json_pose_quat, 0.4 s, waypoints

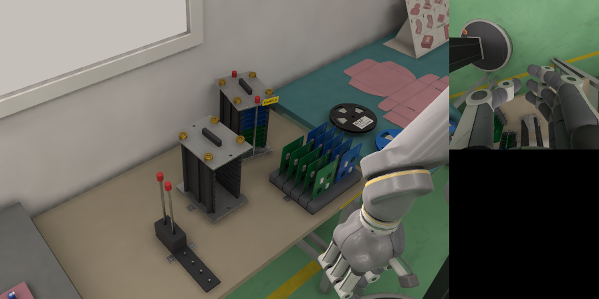R 458 40 1113, 0 0 -100, 100 -1 0, 8, tips 0 -17 174, 30 14 177, 0 14 177, -30 14 177. Base. Camera 844 374 1826, -26 -71 -66, -94 33 1
{"arm": {"position": [0.458, 0.040, 1.113], "rotation": [0.000, 0.712, 0.703, 0.001], "gripper": 0.008, "thumb": [0.000, -0.017, 0.174], "index": [0.030, 0.014, 0.177], "middle": [0.000, 0.014, 0.177], "ring": [-0.030, 0.014, 0.177]}, "base": [0.000, 0.000, 0.000]}

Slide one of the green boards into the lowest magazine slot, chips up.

{"arm": {"position": [0.458, 0.039, 1.113], "rotation": [0.000, 0.712, 0.702, 0.001]}, "base": [0.000, 0.000, -0.155]}
